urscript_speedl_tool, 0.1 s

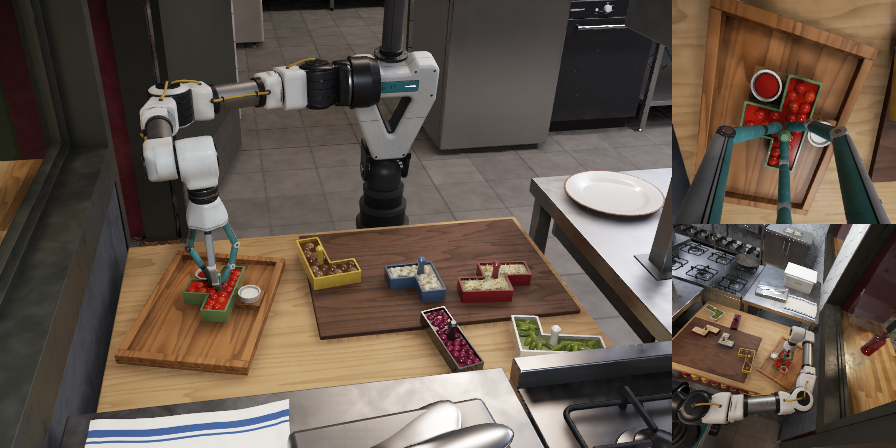R -254 844 1180, 3 100 1, 93 -3 -38, 8, tips 0 -10 199, 10 6 199, -8 5 199. Base. Camera 1683, 0 51 86, 100 0 0

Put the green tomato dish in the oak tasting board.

speedl(in_tool([0.008, -0.002, 0.008, 0.00, 0.00, 0.00]), a=5)
rq_move(224)
set_thumb([0.000, 0.000, 0.000])
set_index([0.000, 0.000, 0.000])
set_middle([0.000, 0.000, 0.000])
set_base([0.000, 0.000, 0.00])
